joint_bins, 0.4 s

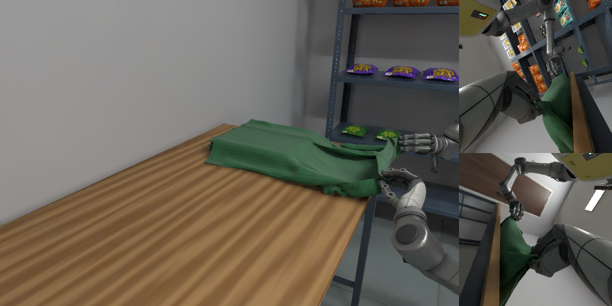R joints -3 25 9 112 126 -61 -142, 539 -208 64, 85 53 0, -47 74 48, 0, tips 18 44 133, 26 61 136, 6 60 136, -11 54 132. L joints 3 45 -39 108 -11 36 -22, 516 121 66, 83 -55 2, 51 75 -41, 1, tips 18 -44 133, 25 -61 135, 7 -62 136, -11 -55 131. Torso joints 659. Base. Camera 369 1051 475, 54 -76 -36, -82 -58 0

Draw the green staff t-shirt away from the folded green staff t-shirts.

127 123 133 118 134 114 110 0 128 128 128 128 128 128 128 128 128 128 128 128 124 125 130 120 126 141 117 1 128 128 128 128 128 128 128 128 128 128 128 128 128 128 128 128
